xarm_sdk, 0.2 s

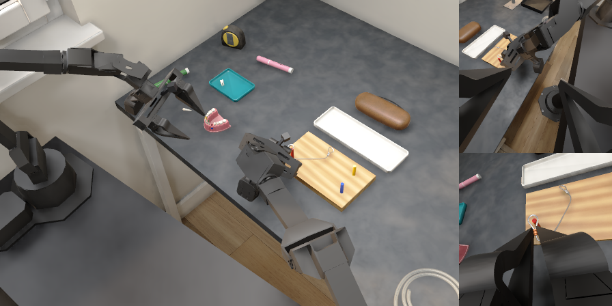R 477 66 76, 71 8 -70, 2 -100 -9, 5. L 310 185 257, 22 -73 -65, -97 -19 -12, 66. Camera -187 -449 1100, 44 47 -77, 63 -77 -11
right.set_servo_cartesian([477.0, 66.2, 75.6, -172.4, -45.3, -4.1])
right.set_gripper_position(65)
left.set_servo_cartesian([309.8, 185.0, 257.1, -170.0, -48.6, -86.5])
left.set_gripper_position(850)

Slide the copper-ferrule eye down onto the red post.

right.set_servo_cartesian([478.6, 67.2, 69.9, -172.3, -45.2, -4.3])
right.set_gripper_position(9)
left.set_servo_cartesian([309.6, 184.9, 257.3, -170.0, -48.5, -86.4])
